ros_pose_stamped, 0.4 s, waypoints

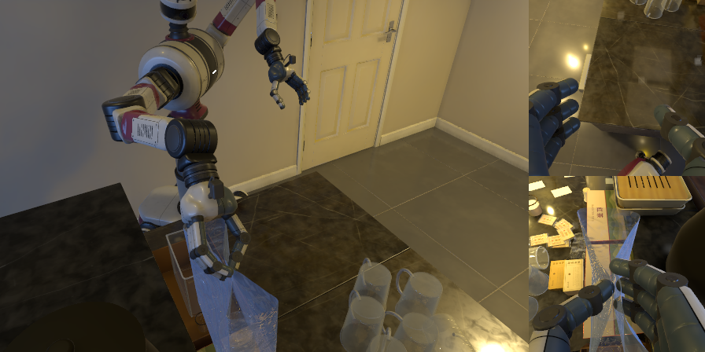R 529 -879 395, 45 -62 -64, -74 -66 12, 1, tips 0 -12 142, 23 2 145, 0 7 147, -23 2 145. L 484 -58 330, 52 -47 -71, -66 -75 0, 78, tips 0 48 145, 23 -47 147, 0 -48 146, -23 -47 146. Camera 696 -1258 873, -21 79 -58, 97 25 0
right_pose: {position: {x: 0.5288, y: -0.8795, z: 0.3949}, orientation: {x: 0.837, y: -0.346, z: 0.360, w: 0.221}}
right_gripper: {position: 0.0009}
right_thumb: {thumb_x: 0.0000, thumb_y: -0.0117, thumb_z: 0.1425}
right_index: {index_x: 0.0230, index_y: 0.0022, index_z: 0.1447}
right_middle: {middle_x: 0.0000, middle_y: 0.0069, middle_z: 0.1471}
right_ring: {ring_x: -0.0230, ring_y: 0.0020, ring_z: 0.1447}
left_pose: {position: {x: 0.4838, y: -0.0577, z: 0.3299}, orientation: {x: 0.865, y: -0.328, z: 0.355, w: 0.137}}
left_gripper: {position: 0.0782}
left_thumb: {thumb_x: 0.0000, thumb_y: 0.0484, thumb_z: 0.1449}
left_index: {index_x: 0.0230, index_y: -0.0469, index_z: 0.1468}
left_middle: {middle_x: 0.0000, middle_y: -0.0475, middle_z: 0.1463}
left_ring: {ring_x: -0.0230, ring_y: -0.0469, ring_z: 0.1464}

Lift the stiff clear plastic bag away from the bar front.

right_pose: {position: {x: 0.5123, y: -0.9002, z: 0.3694}, orientation: {x: 0.834, y: -0.350, z: 0.362, w: 0.226}}
right_gripper: {position: 0.0001}
right_thumb: {thumb_x: 0.0000, thumb_y: -0.0079, thumb_z: 0.1410}
right_index: {index_x: 0.0230, index_y: 0.0022, index_z: 0.1448}
right_middle: {middle_x: 0.0000, middle_y: 0.0009, middle_z: 0.1447}
right_ring: {ring_x: -0.0230, ring_y: 0.0016, ring_z: 0.1446}
left_pose: {position: {x: 0.4836, y: -0.0576, z: 0.3300}, orientation: {x: 0.865, y: -0.328, z: 0.355, w: 0.137}}
left_gripper: {position: 0.0789}
left_thumb: {thumb_x: 0.0000, thumb_y: 0.0486, thumb_z: 0.1449}
left_index: {index_x: 0.0230, index_y: -0.0473, index_z: 0.1468}
left_middle: {middle_x: 0.0000, middle_y: -0.0479, middle_z: 0.1461}
left_ring: {ring_x: -0.0230, ring_y: -0.0465, ring_z: 0.1463}
